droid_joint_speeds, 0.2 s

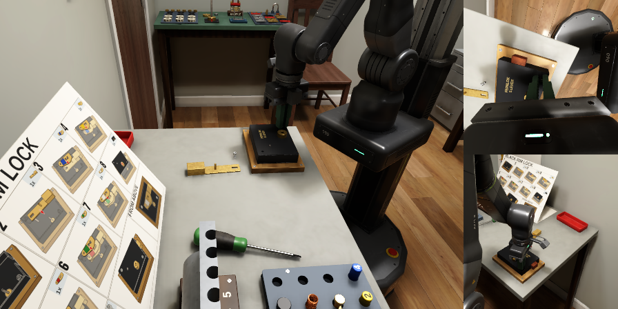R joints 5 26 118 0 36 -86, 365 -89 59, -1 0 -100, -99 15 1, 8. Torso joints 415. Base. Camera 942 434 489, -50 -65 -58, -81 59 3

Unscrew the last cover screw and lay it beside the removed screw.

[-0.01, 0.00, 0.01, -0.02, 0.00, -2.20, 0.95, 0.000, 0.000, 0.000, 0.00]
